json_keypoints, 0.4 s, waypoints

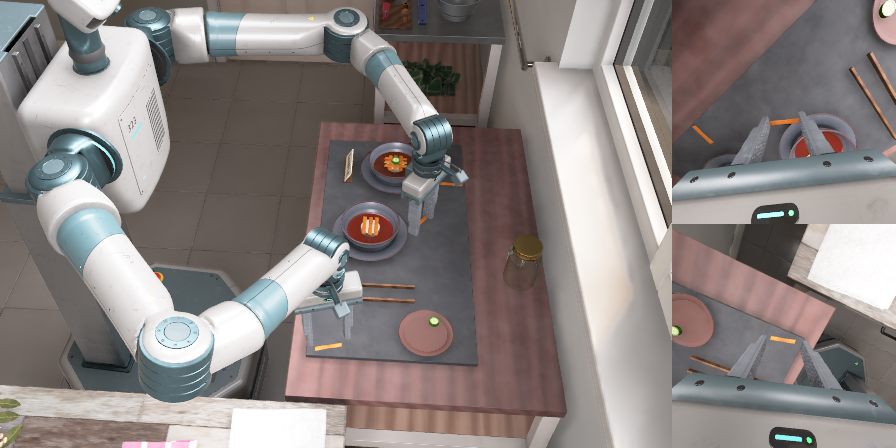R 538 -267 68, 0 0 -100, -94 -33 0, 64. L 705 72 63, 0 0 -100, -47 -88 0, 54. Base. Camera 677 -1031 1255, -10 66 -74, 99 14 -1
{"right": {"points": [537.7, -266.6, 188.2, 577.8, -253.0, 68.2, 498.6, -281.1, 68.1]}, "left": {"points": [704.7, 71.6, 182.9, 687.4, 39.2, 62.8, 722.2, 104.5, 63.0]}, "base": [0.0, 0.0, 0.000]}

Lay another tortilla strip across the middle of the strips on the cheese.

{"right": {"points": [537.8, -266.4, 188.2, 577.9, -252.9, 68.2, 498.7, -281.0, 68.1]}, "left": {"points": [664.2, 65.9, 225.1, 634.9, 44.3, 105.3, 692.2, 87.8, 105.0]}}
